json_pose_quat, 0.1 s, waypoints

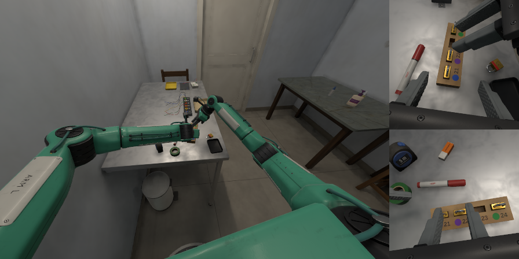R 769 -189 121, 24 55 -80, 92 -38 1, 35. L 691 -154 109, 64 -28 -71, -39 -92 1, 79. Head -16 42. Camera 138 -24 658, 71 -20 -67, -27 -96 0
{"right": {"position": [0.769, -0.189, 0.121], "rotation": [0.174, -0.788, -0.527, -0.266], "gripper": 0.035}, "left": {"position": [0.691, -0.154, 0.109], "rotation": [0.080, 0.907, -0.180, 0.371], "gripper": 0.079}, "head": [-0.271, 0.732]}

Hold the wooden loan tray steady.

{"right": {"position": [0.770, -0.187, 0.118], "rotation": [0.172, -0.788, -0.526, -0.269]}, "left": {"position": [0.700, -0.156, 0.102]}, "head": [-0.269, 0.732]}
